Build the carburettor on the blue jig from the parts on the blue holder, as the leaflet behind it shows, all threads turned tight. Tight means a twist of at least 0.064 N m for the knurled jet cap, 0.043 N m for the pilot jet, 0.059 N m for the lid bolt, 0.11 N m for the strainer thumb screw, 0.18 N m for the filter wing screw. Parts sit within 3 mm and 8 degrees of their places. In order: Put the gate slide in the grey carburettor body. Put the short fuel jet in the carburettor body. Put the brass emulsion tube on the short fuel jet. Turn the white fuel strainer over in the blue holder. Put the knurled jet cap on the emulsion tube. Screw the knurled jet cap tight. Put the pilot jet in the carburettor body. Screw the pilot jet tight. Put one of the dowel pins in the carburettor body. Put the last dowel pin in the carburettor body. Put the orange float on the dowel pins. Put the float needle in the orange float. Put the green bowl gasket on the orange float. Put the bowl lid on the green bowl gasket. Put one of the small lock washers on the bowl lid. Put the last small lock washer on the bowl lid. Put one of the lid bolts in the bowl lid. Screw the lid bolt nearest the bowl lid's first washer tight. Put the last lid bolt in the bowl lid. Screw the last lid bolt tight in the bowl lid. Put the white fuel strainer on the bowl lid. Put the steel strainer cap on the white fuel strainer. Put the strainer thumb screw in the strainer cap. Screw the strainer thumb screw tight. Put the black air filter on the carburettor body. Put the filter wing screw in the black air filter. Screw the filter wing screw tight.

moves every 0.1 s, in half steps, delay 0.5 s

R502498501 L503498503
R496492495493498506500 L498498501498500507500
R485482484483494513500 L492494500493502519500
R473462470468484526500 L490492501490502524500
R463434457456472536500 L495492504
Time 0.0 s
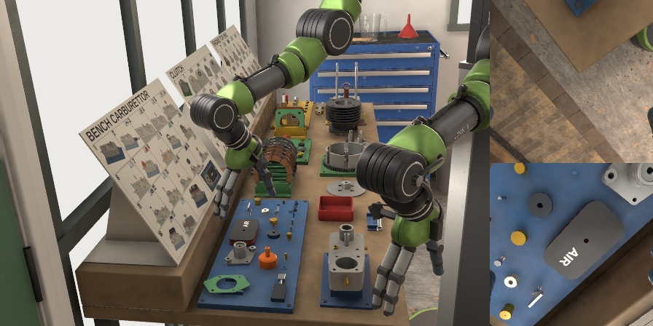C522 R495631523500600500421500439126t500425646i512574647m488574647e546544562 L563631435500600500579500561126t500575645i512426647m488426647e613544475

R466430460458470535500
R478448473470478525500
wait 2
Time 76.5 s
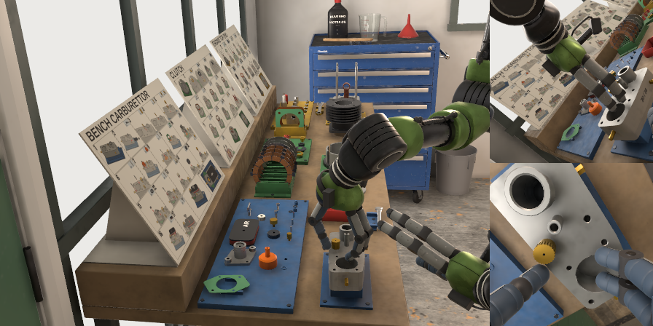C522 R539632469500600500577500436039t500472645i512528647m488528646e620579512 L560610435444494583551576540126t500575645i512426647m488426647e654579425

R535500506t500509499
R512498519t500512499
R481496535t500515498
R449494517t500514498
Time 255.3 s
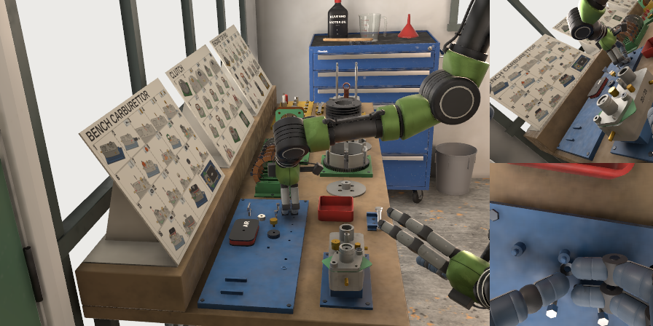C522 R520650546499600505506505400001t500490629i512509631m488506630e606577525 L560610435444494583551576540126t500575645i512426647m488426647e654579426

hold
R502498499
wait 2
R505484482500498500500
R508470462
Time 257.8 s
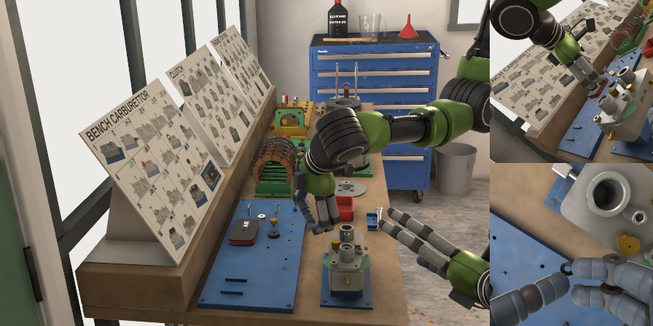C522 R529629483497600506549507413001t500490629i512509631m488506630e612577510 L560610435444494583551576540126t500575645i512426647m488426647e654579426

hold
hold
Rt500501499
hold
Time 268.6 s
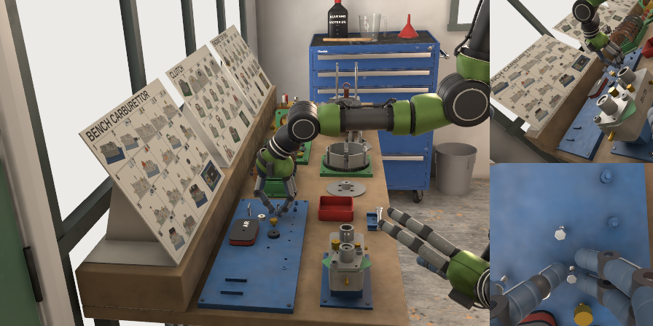C522 R512645541500600500595500469005t500489645i512511647m488510647e615579527 L560610435444494583551576540126t500575645i512426647m488426647e654579426

Rm500495498
R502492499
R502486499
R502476499
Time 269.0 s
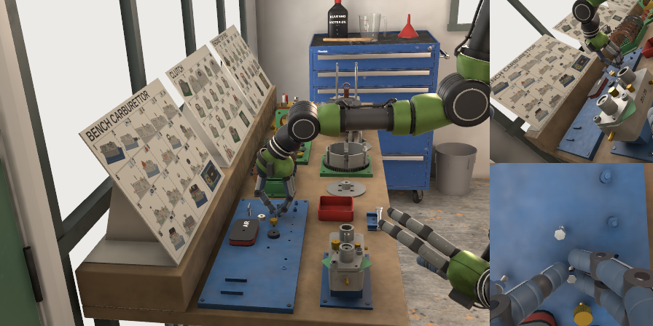C522 R512645541500600500595500469001t500490645i512506646m488509647e615579527 L560610435444494583551576540126t500575645i512426647m488426647e654579426

R502470499
R502476499
R502484499
hold
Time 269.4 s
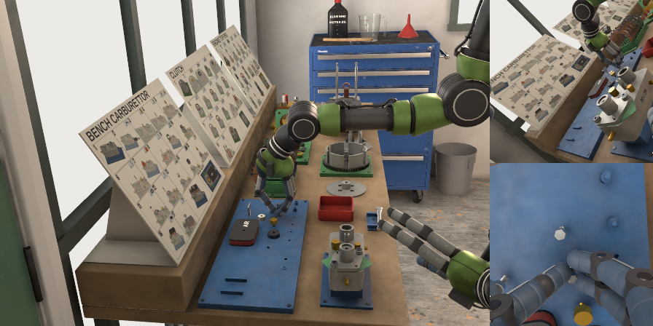C522 R512645541500600500595500469000t500491645i512505645m488509647e615579527 L560610435444494583551576540126t500575645i512426647m488426647e654579426

hold
hold
R510490483
R520480461499502498500
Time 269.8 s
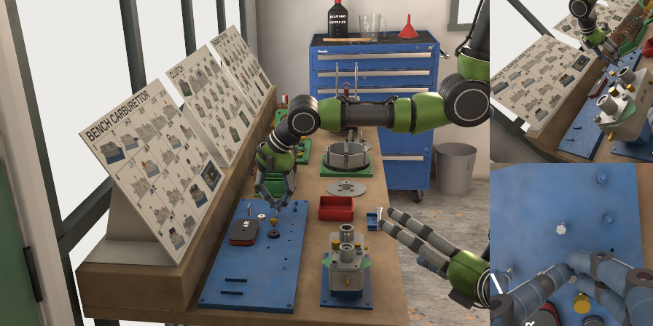C522 R512641541500600500595500469000t500491645i512505645m488509647e615579527 L560610435444494583551576540126t500575645i512426647m488426647e654579426

R534470430499506498500
R543464404498512499500
R551462389498516499500
R552460383496520499500
R553460383496520499500
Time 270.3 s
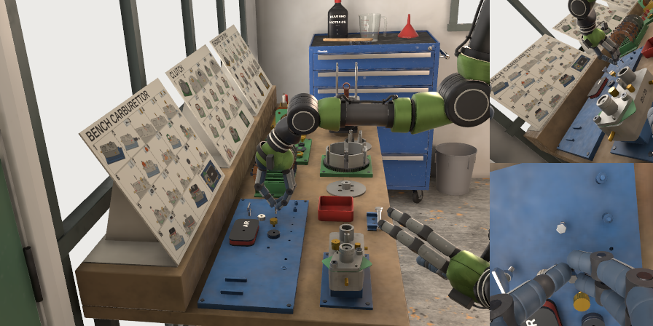C522 R512641541500600500595500469000t500491645i512505645m488509647e615579527 L560610435444494583551576540126t500575645i512426647m488426647e654579426

R553462381496522499500
R555464380496522499500
R555464380497522497500
R555464382495522497500
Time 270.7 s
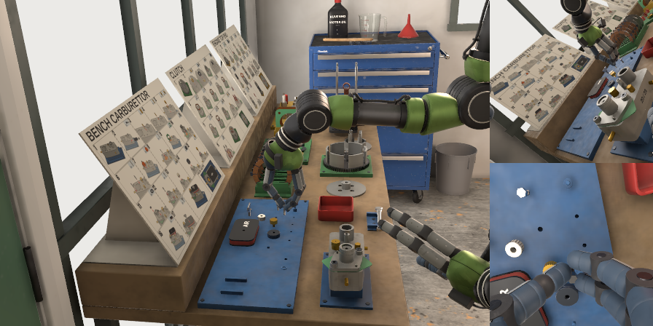C522 R518636528500600499593499464000t500491645i512505645m488509647e621580524 L560610435444494583551576540126t500575645i512426647m488426647e654579426

R555464380495522497500
R555466380496522499500
R555468380498520499500
R555468380498518499500
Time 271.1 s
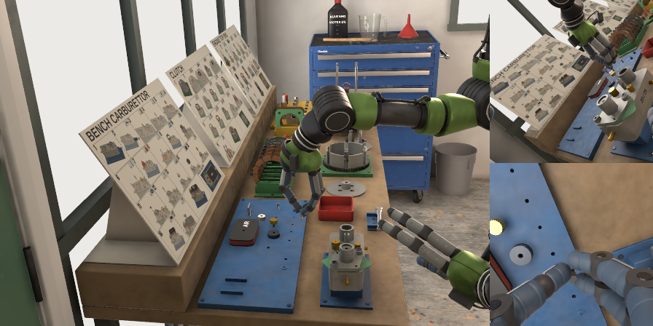C522 R526630510500600497589499454000t500491645i512505645m488509647e626581522 L560610435444494583551576540126t500575645i512426647m488426647e654579425

R553470383497514497500
R548478399497510497500
R538488422
R523494452
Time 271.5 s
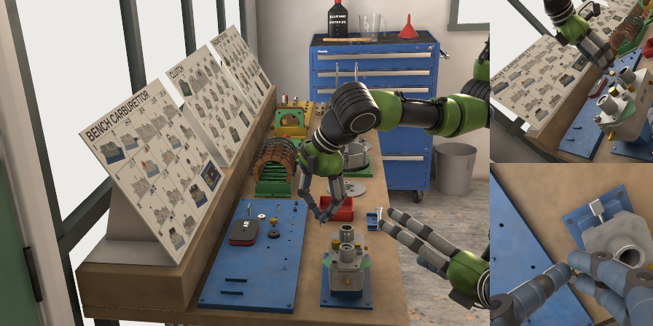C522 R535625491500600495582497444000t500491645i512505645m488509647e626581520 L560610435444494583551576540126t500575645i512426647m488426647e654579426

hold
R506498492
hold
hold
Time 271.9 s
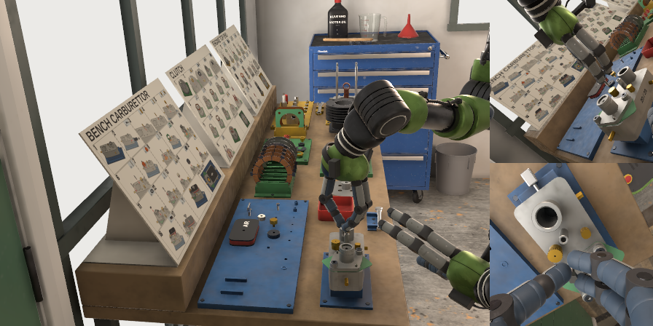C522 R543620473501600494577496437000t500491645i512505645m488509647e624580516 L560610435444494583551576540126t500575645i512426647m488426647e654579425

R512506513
R521512523
R523518522
R517520516
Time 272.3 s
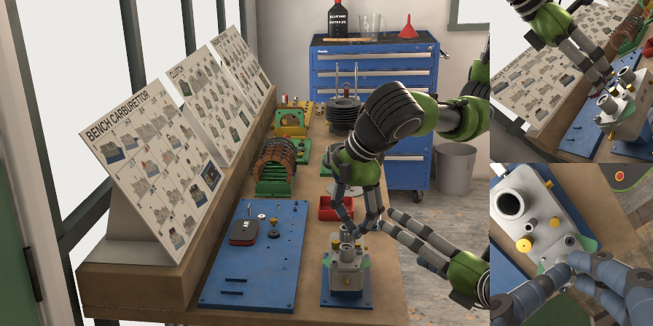C522 R546620467501600494577495436000t500491645i512505645m488509647e623580514 L560610435444494583551576540126t500575645i512426647m488426647e654579425

R509518508
R503514503501500502500
R501508502
hold
